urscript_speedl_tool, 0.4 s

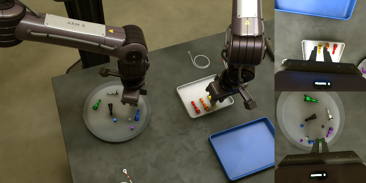R -5 774 393, 1 100 0, 16 0 99, 9. L 278 771 394, -2 100 4, -94 0 -35, 21. Base. Camera 824, 1 88 48, 100 -1 0

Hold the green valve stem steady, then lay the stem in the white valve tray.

speedl(in_tool([0.117, -0.045, -0.046, -0.09, -0.44, -1.38]), a=5) # right
rq_move(255) # right
speedl(in_tool([-0.070, 0.197, -0.031, 0.01, 0.04, 0.45]), a=5) # left
rq_move(196) # left
set_base([0.000, 0.000, 0.000])
